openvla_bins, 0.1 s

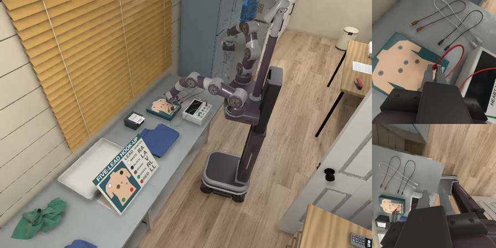R 343 -564 2114, -6 68 73, 100 10 -1, 28. L -105 -192 2112, 5 11 99, 99 12 -6, 11. Base. Camera 2253, 4 -71 -70

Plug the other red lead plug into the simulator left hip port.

128 128 128 128 128 128 76 128 131 131 128 126 127 0 128 128 128
